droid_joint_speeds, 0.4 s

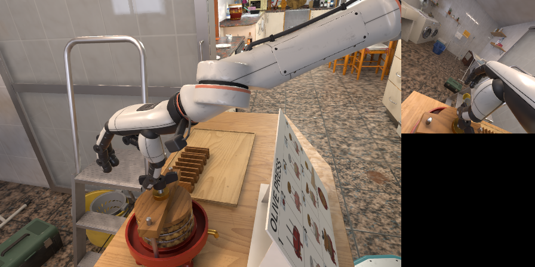R joints -36 46 60 -66 41 60, 830 430 227, 34 1 -94, 94 2 34, 73, tips 22 18 177, 34 112 178, 9 112 178, -14 57 92, -31 56 83. Torso joints 557. Base. Camera 481 781 555, 39 -79 -47, -91 -40 -7

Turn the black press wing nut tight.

[0.14, -0.19, 0.31, -0.04, -0.21, 0.12, 0.49, 0.001, 0.006, -0.001, 0.000, 0.000, 0.000, 0.000, 0.000, 0.000, 0.000, 0.000, 0.000, 0.001, -0.002, 0.002, 0.000, 0.000, 0.000, 0.000]
